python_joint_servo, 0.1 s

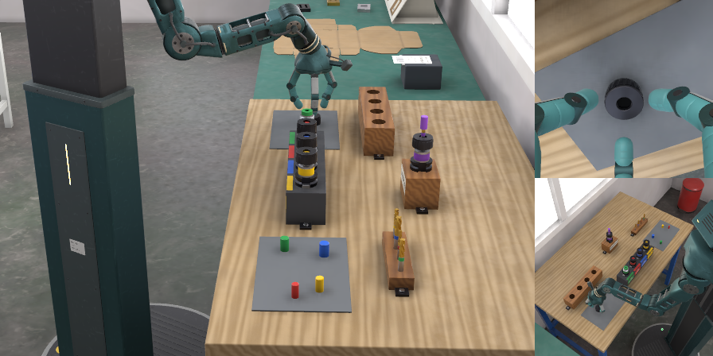R joints 48 13 91 15 -67 156, 393 -304 52, -1 0 -100, -91 42 1, 53, tips 0 -35 152, 30 17 152, -30 18 152. Torso joints 796. Base. Camera -1470 -1361 849, 76 49 -42, 54 -84 -1
arm.servo_j([0.831, 0.221, 1.590, 0.270, -1.173, 2.719])
arm.gripper.move(0.053)
arm.move_thumb(0.000, -0.035, 0.152)
arm.move_index(0.030, 0.017, 0.152)
arm.move_middle(-0.030, 0.018, 0.152)
torso.move(0.796)
base.move(0.000, 0.000, 0.000)

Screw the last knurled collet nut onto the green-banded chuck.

arm.servo_j([0.833, 0.220, 1.553, 0.276, -1.136, 2.707])
arm.move_index(0.030, 0.017, 0.153)
arm.move_middle(-0.030, 0.017, 0.152)
